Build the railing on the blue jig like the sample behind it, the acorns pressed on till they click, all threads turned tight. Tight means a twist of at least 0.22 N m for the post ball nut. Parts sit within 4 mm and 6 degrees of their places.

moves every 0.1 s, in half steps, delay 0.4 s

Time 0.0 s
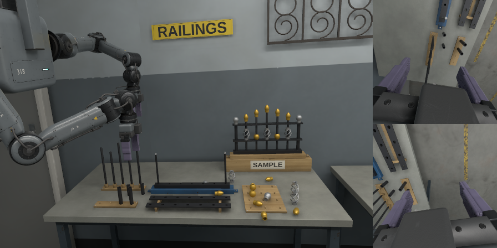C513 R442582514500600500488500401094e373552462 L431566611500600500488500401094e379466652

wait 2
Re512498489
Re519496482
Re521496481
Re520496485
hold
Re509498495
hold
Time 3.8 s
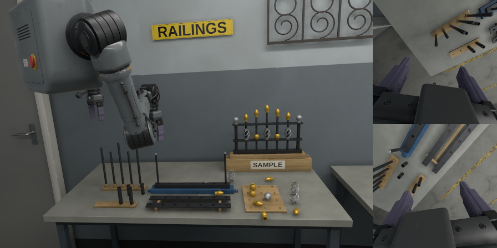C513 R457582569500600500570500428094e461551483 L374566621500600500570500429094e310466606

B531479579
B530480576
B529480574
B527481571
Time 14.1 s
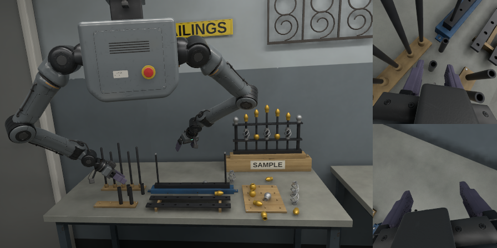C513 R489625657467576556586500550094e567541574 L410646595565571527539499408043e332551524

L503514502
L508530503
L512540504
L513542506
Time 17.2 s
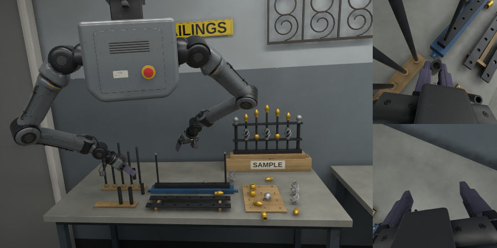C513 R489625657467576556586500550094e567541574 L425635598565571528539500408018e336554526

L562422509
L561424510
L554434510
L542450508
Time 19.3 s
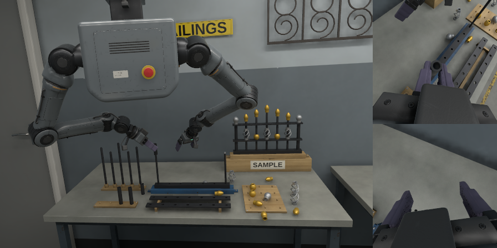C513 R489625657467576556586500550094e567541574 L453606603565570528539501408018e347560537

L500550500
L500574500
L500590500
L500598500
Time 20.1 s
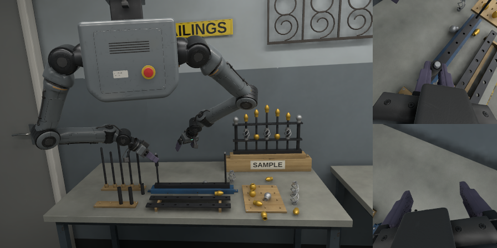C513 R489625657467576556586500550094e567541574 L453625603565570528539500408018e350562535

L500536500
L498522499
hold
L500502500500500500500
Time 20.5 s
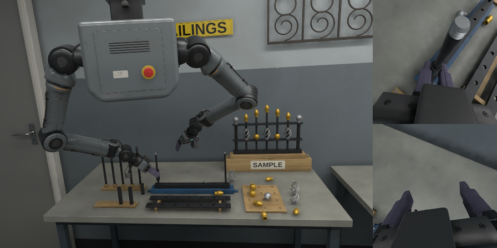C513 R489625657467576556586500550094e567541574 L453644603566570528539500408018e357565535

hold
hold
L500500500
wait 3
R500500500500500500460 L500500500500500500511
R500500500500500500460
R500500500500500500460
hold
hold
R500500500500500500462
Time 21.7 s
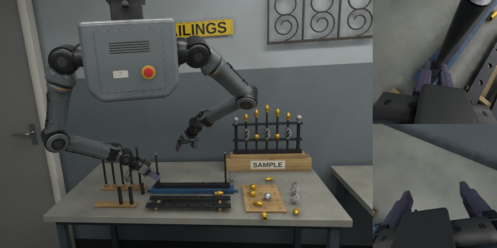C513 R489625657467576556586500550094e567541574 L453648603566570529539501408018e359566536

hold
hold
hold
hold
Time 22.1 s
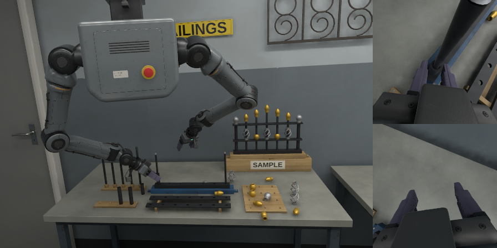C513 R489625657467576556586500550074e567541574 L453648603566570529539501408029e359566536

R500492500 L498496499
R498476499 L491488495
R492454491 L476478491
R477428474500498500500 L460464486
R460420453502496501500 L444458481500498500500
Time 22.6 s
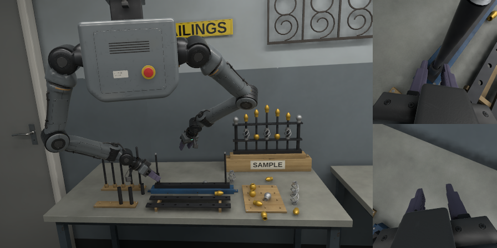C513 R489625657467576556586500550043e567541574 L453648603566570529539501408029e359566536

R439436431502496501500 L423462477500496500500
R423460413502496501500 L410470475498494499500
R415482404503496502500e486524486 L405476475500494500500
R415496402503496502500 L406480477500492500500
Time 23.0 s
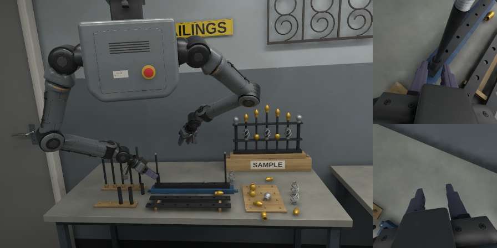C513 R487615655467576555586500551043e570537573 L448643602566570529539501408029e353564533

R416498403502494501500 L406482477500492500500
R415500402502494501500 L403482477500492500500
R415500404503496502500 L405482478500492500500
R416506403503496502500e432558492 L406484477500492500500
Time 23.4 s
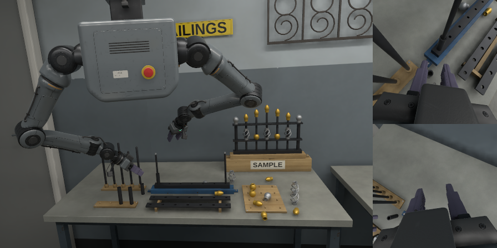C513 R472605637464575556584500554043e570539571 L430636596564570531543501410029e338556524

R419520405503496502500e418560494 L406484477501492498500
R428540417504496501500e416556484 L406482477500492497500
R443568434503496500500e430544475 L405482475500492500500
R461592456503496500500e451530474 L408484478500494500500
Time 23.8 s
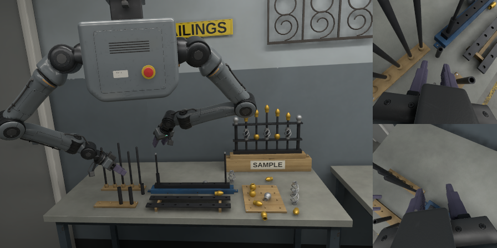C513 R453605615461574555582501557043e561550566 L409632591562570535549500413029e325543517

R481612479503496502500e471520479 L420486482500496500500
R494618495e476514486 L434488486500496500500
R500614503502498501500e473512489 L457492489
R498594506 L475496493
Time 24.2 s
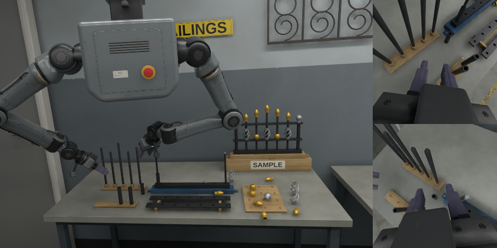C513 R437614597459572555580500560043e545561563 L388628586560570539554500416029e315529511

R497564508 L490500497
R497536508
R499514504
hold
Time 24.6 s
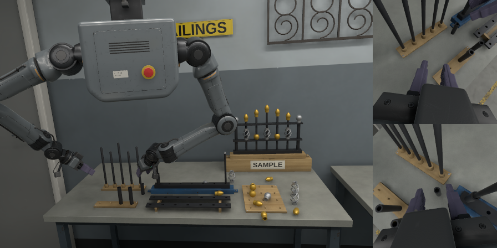C513 R434639594457571556579500561043e538565559 L373625582559570540556500417029e310518511

hold
hold
R498514503
R494528508
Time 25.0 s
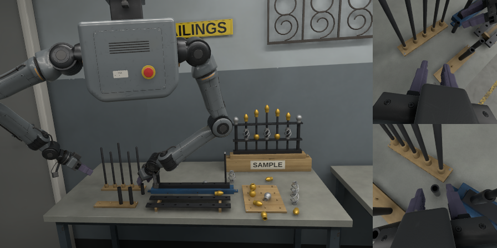C513 R434648596456570556579500561043e534567558 L372625582559570540556500417029e310517511

R493536509
R493538509
R494534508
R493524505
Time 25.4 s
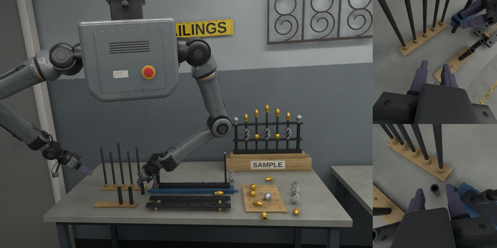C513 R433651596457571556579500562043e533567558 L372625582559570540556500417029e310517511

R498512503
hold
hold
hold
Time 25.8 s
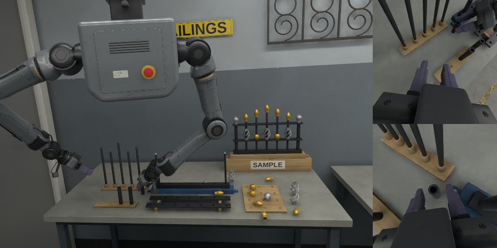C513 R432658598457571556579500562043e527569557 L372625582559570540556500417029e310517511

R500500500500500500460
R500500500500500500460
R500500500500500500460
R500500500500500500460
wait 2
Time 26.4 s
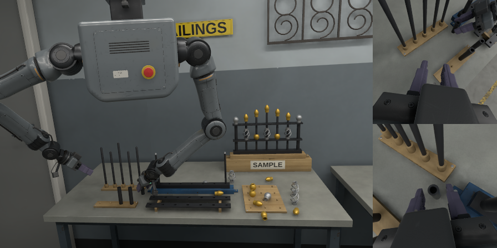C513 R431659598456571556579500562043e526569557 L372625582559570540556500417029e310517511

R500498500
R500486500e510496510
R500470497
R499456492
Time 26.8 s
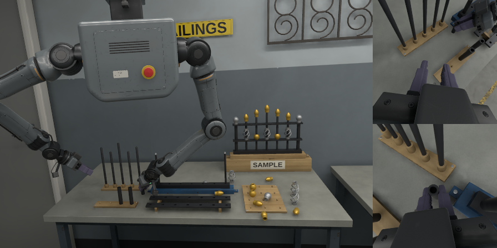C513 R431659598456571556579500562017e526569557 L372625582559570540556500417029e310517511

R497450478500498500500
R501462460500496500500
R511478450500494500500
R544474458500490500500e558482500
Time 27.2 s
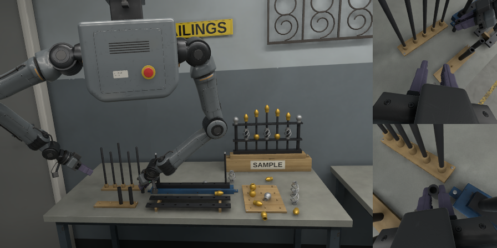C513 R431656598457571556579500562016e528568558 L372625582559570540556500417029e310517511

R578462475502484501500e596460517
R606454495502478501500e620436526
R614450501500474500500e626418528
R613446506500474500500e621404525 L500500500
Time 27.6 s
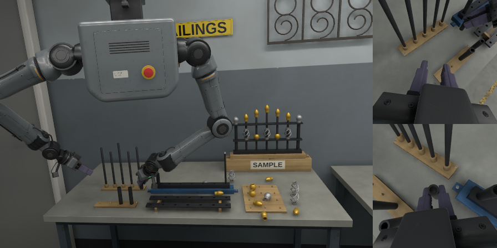C513 R432648590455571554577500564016e534567556 L372625582559570540556500417029e310517511

R613446508500474500500e610394519
R613448508499476502500e599386510
R615448507499476502500e587382500
R615448507500474500500
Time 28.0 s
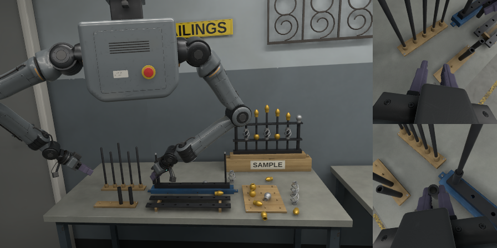C513 R453638587447571547566500575016e558554561 L372625582559570540556500417029e310517511

R616448508500474500500
R616448508500474500500
R616450505500476500500
R616448508500476500500
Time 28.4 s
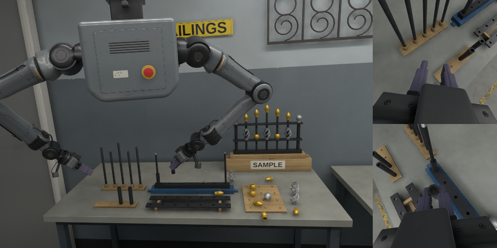C513 R478626589439571536551500586016e580530564 L372625582559570540556500417029e310517511

R616448508500474500500
R616448508500474500500
R615452507499478502500
R602458507500484503500
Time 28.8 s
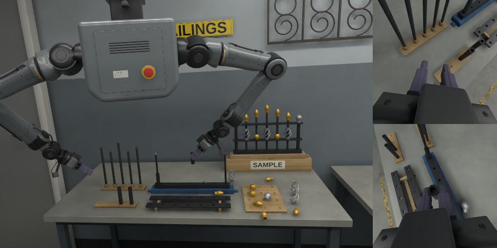C513 R504614590434571524534500594016e592504558 L372625582559570540556500417029e310517511

R579470507502492501500
R549490506
R524506501
R507508501500498500500
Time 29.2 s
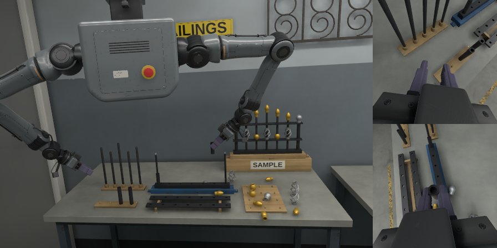C513 R529603591430571511516500599016e595486549 L372625582559570540556500417029e310517511

hold
hold
hold
R499506502
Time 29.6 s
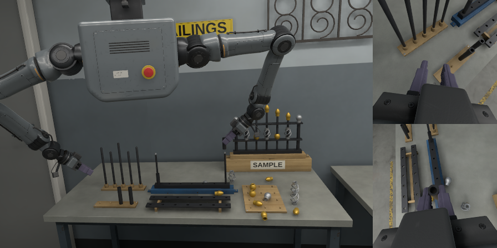C513 R542600592430570509512500599016e595482547 L372625582559570540556500417029e310517511

R499512502
R500516500
R500516500
R500516500
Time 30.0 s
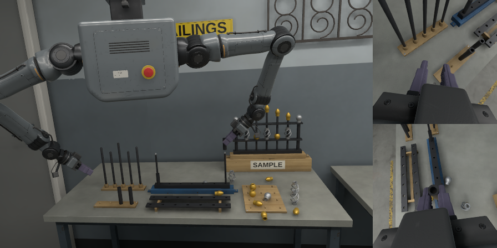C513 R542600592430571508511500599016e595482548 L372625582559570540556500417029e310517511

R500514500
hold
hold
hold
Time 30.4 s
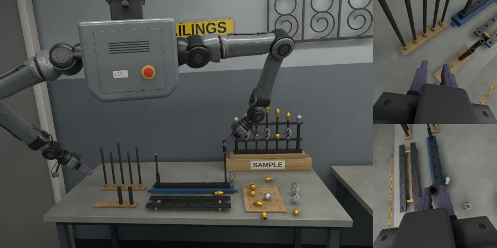C513 R542604593430571508511500599016e595485549 L372625582559570540556500417029e310517511

R500510500
R500526500
R500550500
R500572500
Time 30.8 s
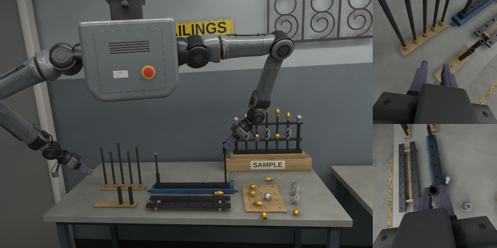C513 R542605593430571508511500599016e595486550 L372625582559570540556500417029e310517511

R498592499
R500600500
R500602500
R500596500e471580530
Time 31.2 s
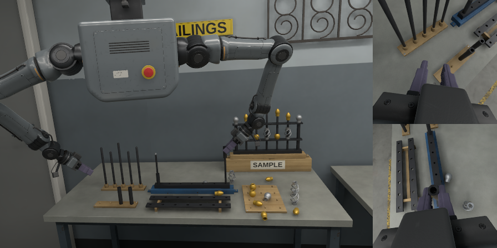C513 R542613593429570508511500599016e595491552 L372625582559570540556500417029e310517511

R500578500
R500556500
R500538500
R500522500
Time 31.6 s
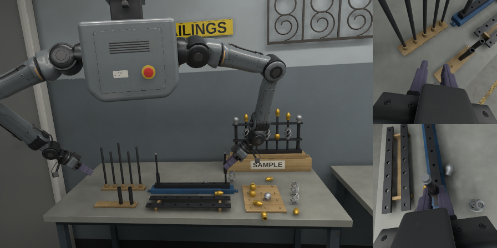C513 R542635593429570508511500599016e590509559 L372625582559570540556500417029e310517511

R500510500
hold
hold
R500500500500500500539
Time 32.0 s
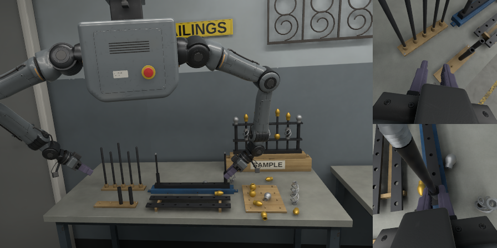C513 R542647593430570508511500599016e585521563 L372625582559570540556500417029e310517511

hold
hold
hold
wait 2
R502498501
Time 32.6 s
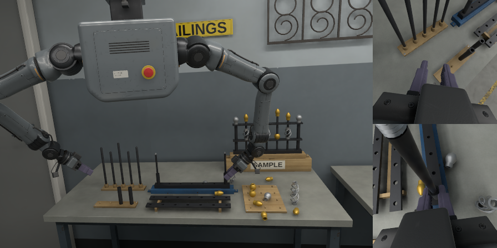C513 R542647593429570508511500599016e585522563 L372625582559570540556500417029e310517511

R510488500
R518476497
R526464487498500499500
R528460474500500497500
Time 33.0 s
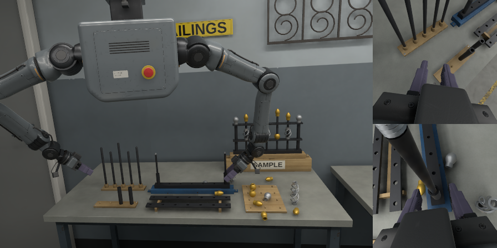C513 R542647593429570508511500599055e585522563 L372625582559570540556500417029e310517511

R521470445499500489500
R506486418498500480500
R487498413496500476500
R471506421497500472500
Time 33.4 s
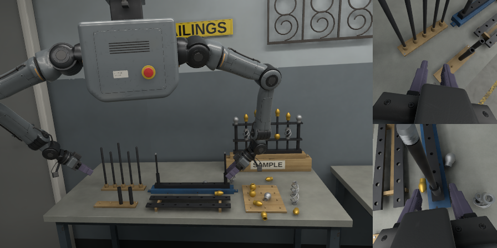C513 R545643591430571508512500599055e587517562 L372625582559570540556500417029e310517511

R449510442498500470500
R431512458495500471500
R419512479495500471500
R417512492496500469500
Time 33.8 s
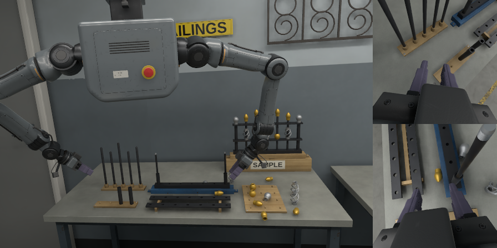C513 R547639576440579507512500599055e592507556 L372625582559570540556500417029e310517511

R416514502496500469500e477554533
R418514507496500469500
R419512509496500469500
R418512507495500471500
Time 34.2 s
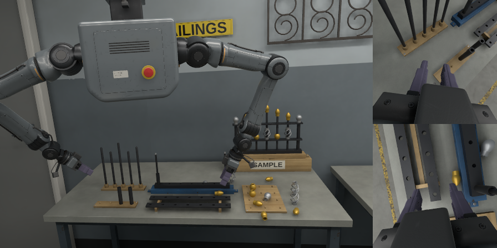C513 R535641567456590505512500599055e591508556 L372625582559570540556500417029e310517511

R417516508497500472500
R421518509498500473500
R433520508499500482500
R449524506499500492500
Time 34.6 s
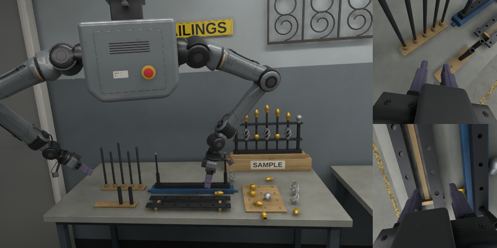C513 R515644567481598502512500599055e584522564 L372625582559570540556500417029e310517511

R476526501
R494526501
R503516500
hold
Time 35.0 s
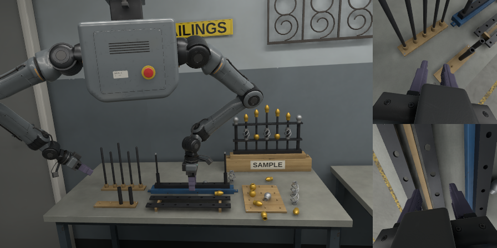C513 R499647569497600501512500599055e568540573 L372625582559570540556500417029e310517511

R500500500
hold
R500502500e495498506
R500514500
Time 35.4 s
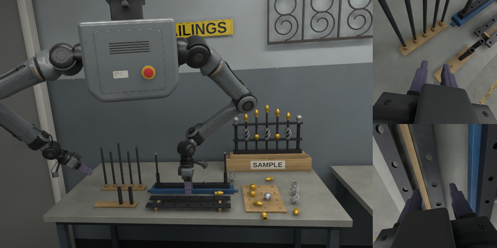C513 R494652569500600500512500599055e564544573 L372625582559570540556500417029e310517511

R500528500
R500540497
R498542499
R500534500
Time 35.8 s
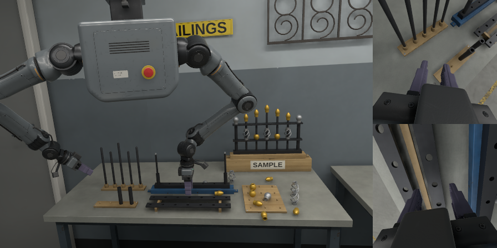C513 R494653569500600500512500599055e564544574 L372625582559570540556500417029e310517511

R498524499
R500512500
hold
hold
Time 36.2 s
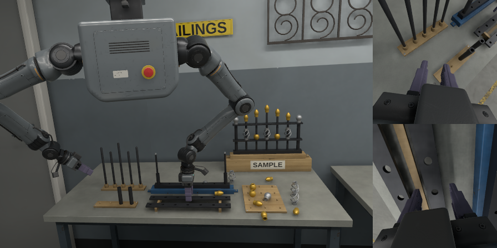C513 R494661569500600500512500599055e560547573 L372625582559570540556500417029e310517511

R500500500500500500460
R500500500500500500460
R500500500500500500460
hold
R500500500500500500460
R500500500500500500468
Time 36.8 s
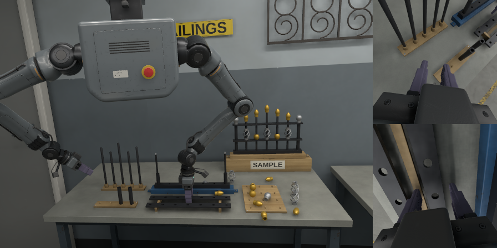C513 R494664569500600500512500599055e559548573 L372625582559570540556500417029e310517511

R500498500
R500488500
R500474500
R501452506
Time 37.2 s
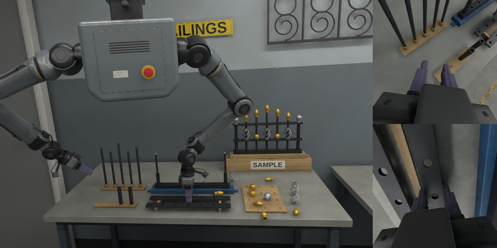C513 R494664569500600500512500599031e559548573 L372625582559570540556500417029e310517511

R501430511
R501414521e524470514
R502406527e521468519
R504404531e518468519
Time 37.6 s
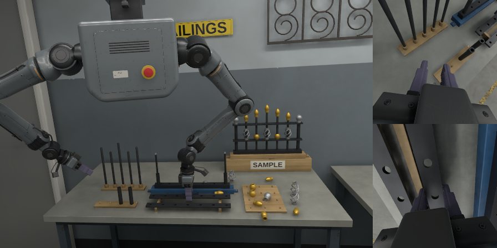C513 R494660569500600500512500599031e560548573 L372625582559570540556500417029e310517511

R504402531e513468523
R504404534e506470528
R503404538497500500500e503468535
R503406541e499452553
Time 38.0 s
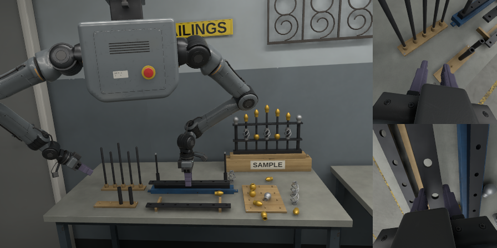C513 R494644573500600500512500599031e565541576 L372625582559570540556500417029e310517511

R504410544e497436564
R506426551e498430560
R506446553e501436547
R508472555e499448533
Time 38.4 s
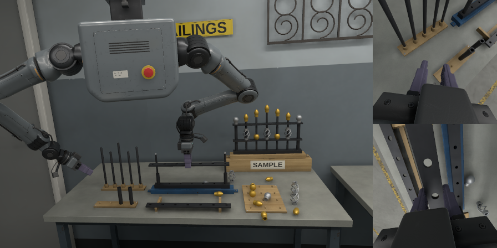C513 R495621581500600499512501599031e568535581 L372625582559570540556500417029e310517511

R507494552e500462523
R504508534e497480513
R500512516e497492508
R500508503e496496505
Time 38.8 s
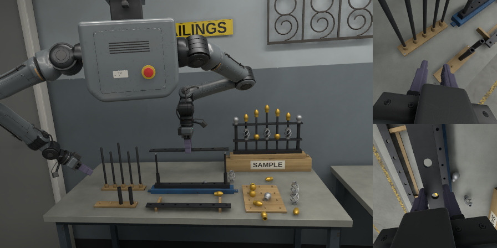C513 R496608590500600499512501599031e567521593 L372625582559570540556500417029e310517511

Re499498502
hold
hold
R500504500
